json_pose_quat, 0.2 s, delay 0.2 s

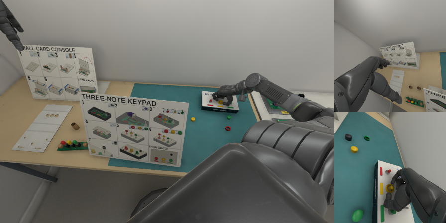R 313 -598 36, 0 -1 -100, 95 31 0, 17, tips 16 25 107, 17 68 108, 6 45 63, -10 42 56, -22 42 51. L 602 58 467, 0 0 -100, -100 0 0, 96, tips 15 12 123, 21 -106 124, 4 -106 125, -13 -107 122, -28 -104 102. Base. Head -35 52. Camera 55 -47 643, 50 -35 -80, -57 -82 0
{"right": {"position": [0.313, -0.598, 0.036], "rotation": [0.004, 0.587, 0.810, -0.001], "gripper": 0.017, "thumb": [0.016, 0.025, 0.107], "index": [0.017, 0.068, 0.108], "middle": [0.006, 0.045, 0.063], "ring": [-0.010, 0.042, 0.056], "little": [-0.022, 0.042, 0.051]}, "left": {"position": [0.602, 0.058, 0.467], "rotation": [0.002, -0.707, 0.707, 0.000], "gripper": 0.096, "thumb": [0.015, 0.012, 0.123], "index": [0.021, -0.106, 0.124], "middle": [0.004, -0.106, 0.125], "ring": [-0.013, -0.107, 0.122], "little": [-0.028, -0.104, 0.102]}, "base": [0.000, 0.000, 0.000], "head": [-0.612, 0.912]}

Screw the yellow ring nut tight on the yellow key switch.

{"right": {"position": [0.312, -0.596, 0.035], "rotation": [0.001, 0.590, 0.808, 0.000], "gripper": 0.009, "thumb": [0.017, 0.028, 0.106], "index": [0.018, 0.062, 0.108], "middle": [0.006, 0.043, 0.075], "ring": [-0.010, 0.040, 0.066], "little": [-0.021, 0.039, 0.060]}, "left": {"position": [0.602, 0.059, 0.467]}}
